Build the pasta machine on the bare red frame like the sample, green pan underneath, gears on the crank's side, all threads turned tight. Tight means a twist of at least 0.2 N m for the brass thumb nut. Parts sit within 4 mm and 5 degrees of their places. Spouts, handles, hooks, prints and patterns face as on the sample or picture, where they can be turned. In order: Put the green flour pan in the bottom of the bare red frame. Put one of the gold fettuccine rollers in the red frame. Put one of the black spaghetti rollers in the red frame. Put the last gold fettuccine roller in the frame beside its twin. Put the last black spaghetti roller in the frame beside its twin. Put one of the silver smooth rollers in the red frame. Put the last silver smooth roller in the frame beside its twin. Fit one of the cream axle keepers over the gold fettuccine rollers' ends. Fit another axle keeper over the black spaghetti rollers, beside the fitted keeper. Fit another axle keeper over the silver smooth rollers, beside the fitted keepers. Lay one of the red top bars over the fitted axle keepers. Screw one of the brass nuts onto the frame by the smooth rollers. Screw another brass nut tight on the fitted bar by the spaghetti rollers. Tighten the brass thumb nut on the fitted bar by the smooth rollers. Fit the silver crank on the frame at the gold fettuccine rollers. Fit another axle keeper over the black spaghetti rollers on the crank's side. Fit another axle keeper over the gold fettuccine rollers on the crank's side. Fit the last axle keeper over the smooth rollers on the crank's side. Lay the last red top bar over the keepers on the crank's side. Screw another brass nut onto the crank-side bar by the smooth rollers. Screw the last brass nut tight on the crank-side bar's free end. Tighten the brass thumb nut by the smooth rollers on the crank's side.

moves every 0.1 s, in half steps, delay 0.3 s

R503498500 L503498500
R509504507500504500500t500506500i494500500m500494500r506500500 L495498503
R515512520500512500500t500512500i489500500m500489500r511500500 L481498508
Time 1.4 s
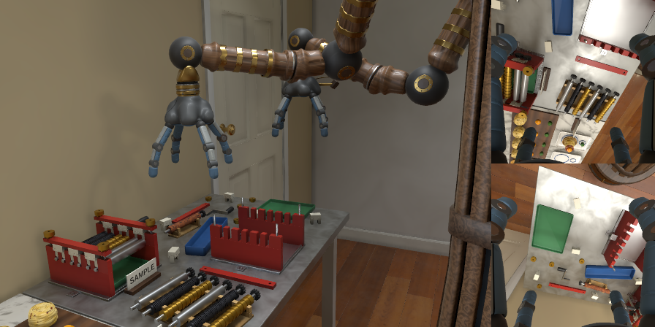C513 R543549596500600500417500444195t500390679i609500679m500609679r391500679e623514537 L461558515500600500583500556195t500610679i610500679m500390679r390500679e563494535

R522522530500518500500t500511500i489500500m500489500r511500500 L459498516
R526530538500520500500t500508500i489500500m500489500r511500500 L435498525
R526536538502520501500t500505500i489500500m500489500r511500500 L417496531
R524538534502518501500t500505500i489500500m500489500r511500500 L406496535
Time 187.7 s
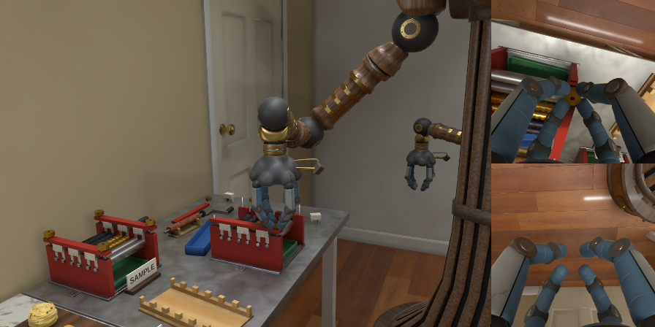C513 R698642720501600501404501473031t500475678i526500679m500526678r474500679e761580637 L515596505500600500533500405019t500519679i520501679m501480679r481501679e554558596

hold
Lt500493496i490501495m501511494r510498495
Lt500499500i499500500m500501500r501500500
Lt500501500i501500500m500499500r499500500
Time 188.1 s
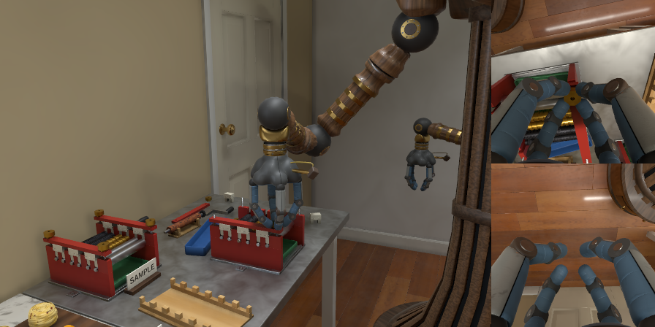C513 R698642720501600501404501473031t500475678i526500679m500526678r474500679e761580637 L515596505500600500513500401020t500519679i520501679m501480679r480500679e555560595

Lt500501500i501500500m500499500r499500500
Lt500502499i502500499m500498499r498500499
Lt500502499i502500499m500498499r498500499
Lt500508499i507500499m500493499r493499499
Lt500509500i508500500m500492500r491499500
hold
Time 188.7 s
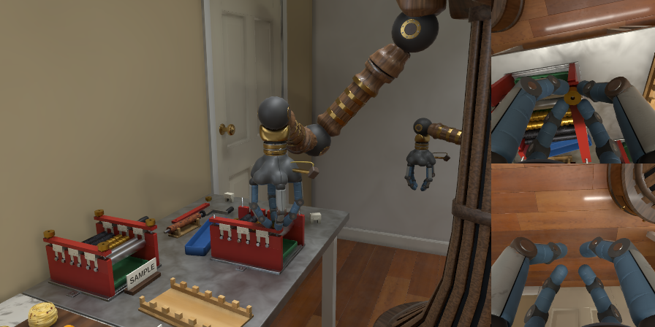C513 R698642720501600501404501473031t500475678i526500679m500526678r474500679e762580637 L515596506500600500513500401026t500522679i523501679m501477679r478501679e555560595

Lm499497500
Li501499500r499500500
hold
L503490500e489488507
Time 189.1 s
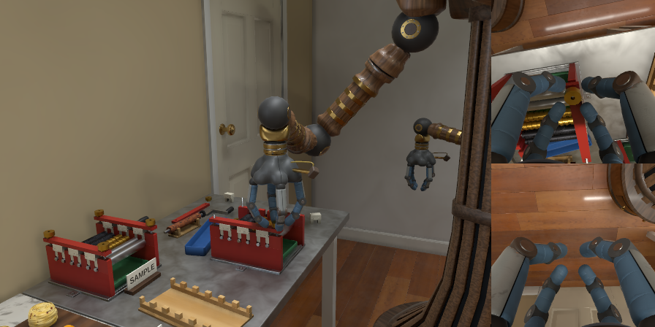C513 R698642720501600501404501473031t500475678i526500679m500526678r474500679e762580637 L515596506500600500513500401042t500531679i531501679m500470679r469500679e555560595

L503474500e472472513
L499460507500494500500e458452528
L494452521500482500500e448428546
L489456540500468500500e448410569
L485476557500454500500e471422579
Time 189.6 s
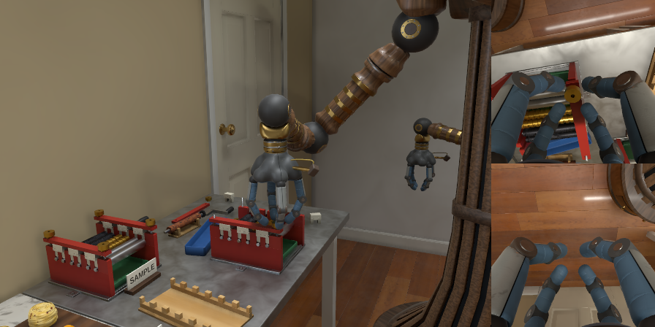C513 R698642720501600501404501473031t500475678i526500679m500526678r474500679e762580637 L515592506500600500514500401042t500531679i531500679m500470679r469500679e549554598

L479494572501442498500e498444580
L474502584500430497500e516450584
L471504592498424499500e522446589
L471506595500424500500e524446585
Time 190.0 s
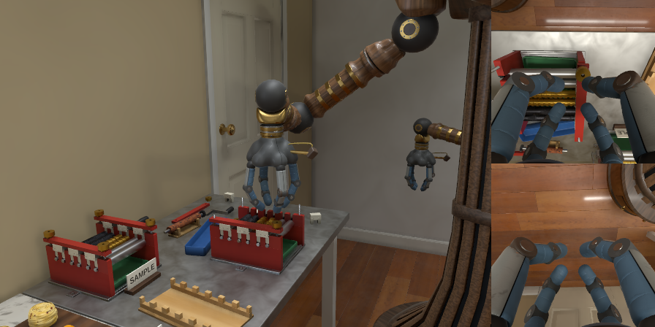C513 R698642720501600501404501473031t500475678i526500679m500526678r474500679e762580637 L512586516499600500541501409042t500531679i531500679m500470679r469500679e543538614

L473506593500424500500e526446577
L473504593501424498500e528446571
L471504592501424498500e531446568
L472506590502426501500e531448560
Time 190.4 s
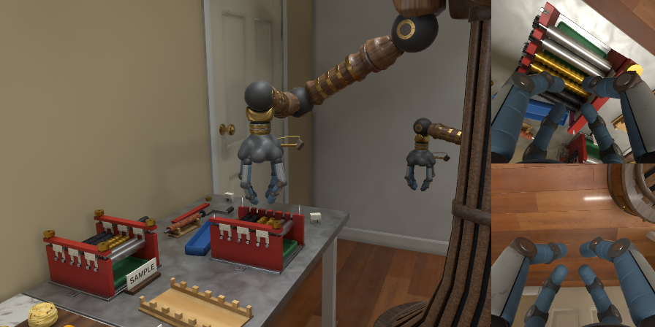C513 R698642720501600501404501473031t500475678i526500679m500526678r474500679e762580637 L505587536500600500584500446042t500531679i531500679m500470679r469500679e548526632

L473506589502428501500e532450556
L472504587500428500500e531454548
L472504587500426500500e531454545
L472504587502426501500e529454541
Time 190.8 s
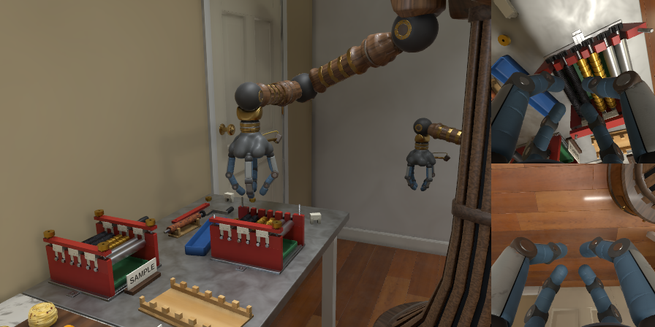C513 R698642720501600501404501473031t500475678i526500679m500526678r474500679e762580637 L499589557500600500600500501042t500531679i531500679m500470679r469500679e555514645

L473506586502428501500e527460534
L474508584500430500500e525466527
L475518580500434500500e525490520
L478538570502442501500e524514511
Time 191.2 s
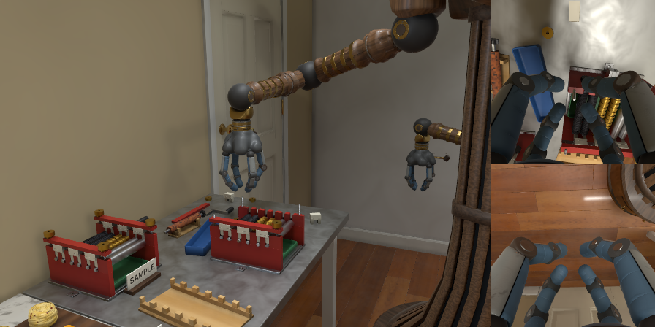C513 R699642720501600501404501473031t500475678i526500679m500526678r474500679e762580637 L492591576500600500584500554042t500531679i531500679m500470679r469500679e561504654

L483558550502456501500e518524504
L491566528502476501500e507526495
L498570509502490501500e499530489
L500568500
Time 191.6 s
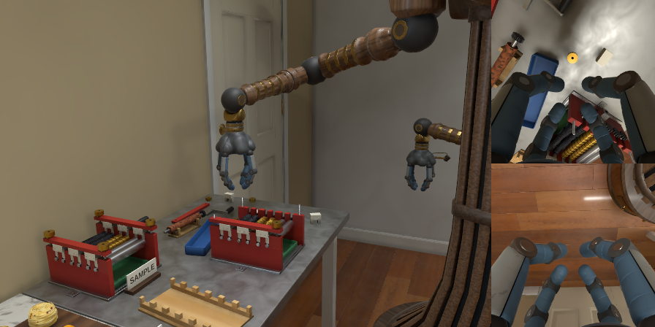C513 R699642720501600501404501473031t500475678i526500679m500526678r474500679e762580637 L487597593500600500550500587042t500531679i531500679m500470679r469500679e565505657

L501562498
L501548498
L502528497
L501510498
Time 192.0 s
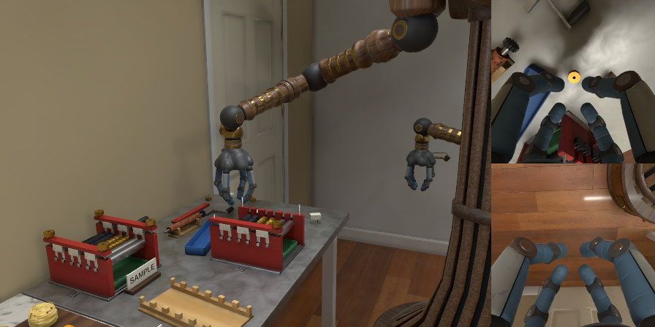C513 R699642720501600501404501473031t500475678i526500679m500526678r474500679e762580637 L485613596500600500543500590042t500531679i531500679m500470679r469500679e565512654

hold
L501498498
hold
hold
